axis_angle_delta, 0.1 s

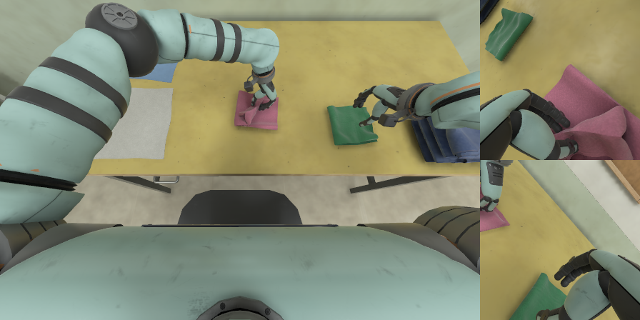R 381 -326 954, 2 0 -100, 100 0 2, 44, tips 13 11 104, 18 68 105, 4 68 105. L 498 -65 836, 5 42 -90, 10 90 43, 20, tips 13 -24 104, 18 -54 107, 3 -57 107. Base. Head 0 63. Camera 127 -2 1323, 32 0 -95, 0 -100 0

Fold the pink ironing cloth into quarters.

right position: 0.0 -0.1 0.0; gripper: 4.5; thumb: 0.0 0.0 0.0; index: 0.0 0.1 0.0; middle: 0.0 0.1 0.0
left position: 0.0 0.2 -0.2; rotation: -0.98 0.18 0.01 6.6; gripper: 4.7; thumb: 0.0 1.6 0.0; index: 0.0 -1.5 -0.2; middle: 0.1 -0.9 -0.1
base: 0.0 0.0 0.0
head: 0.0 -0.1
